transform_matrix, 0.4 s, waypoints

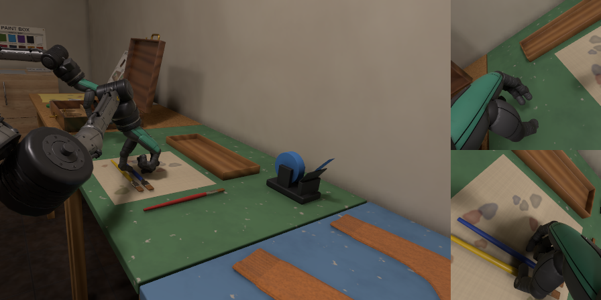R 488 -6 785, -25 -2 -97, 97 1 -25, 12, tips 17 28 106, 18 66 108, 7 43 74, -10 41 64, -21 39 59. L 474 268 866, 5 -15 -99, -100 -2 -5, 34, tips 15 -22 124, 24 -71 125, 6 -71 125, -10 -40 66, -21 -39 60. Base. Camera 229 -752 1120, 55 77 -31, 82 -56 8
right matrix: -0.015 0.967 -0.253 0.488 1.000 0.011 -0.018 -0.006 -0.015 -0.253 -0.967 0.785; gripper: 0.012; thumb: 0.017 0.028 0.106; index: 0.018 0.066 0.108; middle: 0.007 0.043 0.074; ring: -0.010 0.041 0.064; little: -0.021 0.039 0.059
left matrix: 0.009 -0.999 0.048 0.474 -0.989 -0.015 -0.145 0.268 0.146 -0.046 -0.988 0.866; gripper: 0.034; thumb: 0.015 -0.022 0.124; index: 0.024 -0.071 0.125; middle: 0.006 -0.071 0.125; ring: -0.010 -0.040 0.066; little: -0.021 -0.039 0.060
base: 0.000 0.000 0.000

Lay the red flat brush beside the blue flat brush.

right matrix: -0.060 0.966 -0.251 0.490 0.998 0.056 -0.021 -0.011 -0.006 -0.252 -0.968 0.817; ring: -0.010 0.040 0.066; little: -0.021 0.039 0.060
left middle: 0.006 -0.070 0.125
